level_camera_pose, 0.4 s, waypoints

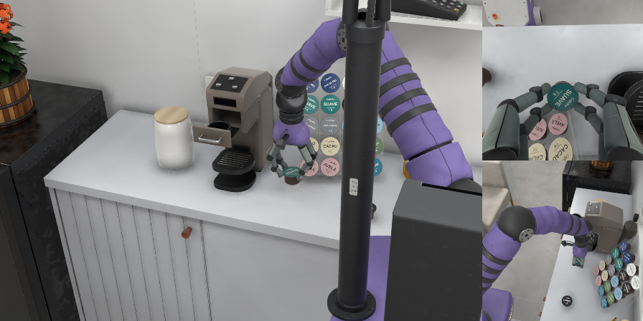R 82 980 1481, 0 100 0, -93 0 37, 35, tips 19 -25 146, 18 25 146, -18 26 147, -18 -25 146. Camera 1069, -3 54 84, 100 5 0
R521745620500600500407500537035t500500500i500500500m500500500r500500500

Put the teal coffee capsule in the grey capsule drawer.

R507708612500600500407500537020t500505499i500494498m500493498r500505499
